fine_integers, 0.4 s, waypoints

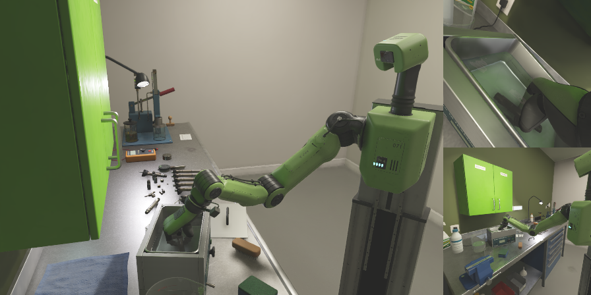R 629 -428 86, -14 -2 -99, 76 -64 -9, 4, tips 15 32 124, 16 59 125, 7 44 65, -10 42 58. Camera 1238 178 701, -76 -57 -33, -60 80 1
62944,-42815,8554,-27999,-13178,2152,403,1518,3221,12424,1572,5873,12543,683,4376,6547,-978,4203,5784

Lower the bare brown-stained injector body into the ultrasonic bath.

62962,-42846,8650,-28001,-13161,2164,2227,1520,2168,12421,1477,7354,12509,614,4364,7293,-978,4007,6577
